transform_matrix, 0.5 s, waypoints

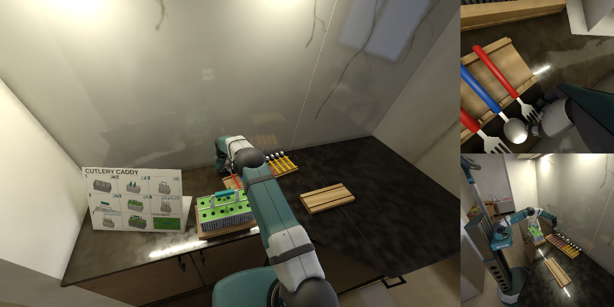R 732 110 27, 39 -51 -76, -25 74 -62, 15, tips 15 32 124, 24 62 125, 6 61 126. Base. Camera 22 165 820, 72 -7 -69, -10 -100 0
matrix: -0.886 -0.245 0.394 0.732 -0.433 0.741 -0.513 0.110 -0.166 -0.625 -0.763 0.027; gripper: 0.015; thumb: 0.015 0.032 0.124; index: 0.024 0.062 0.125; middle: 0.006 0.061 0.126
base: 0.000 0.000 0.000

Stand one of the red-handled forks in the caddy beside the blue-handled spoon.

matrix: -0.886 -0.249 0.391 0.732 -0.434 0.741 -0.512 0.110 -0.163 -0.623 -0.765 0.027; gripper: 0.004; thumb: 0.015 0.036 0.124; index: 0.024 0.059 0.125; middle: 0.006 0.056 0.125
base: 0.000 0.000 0.001
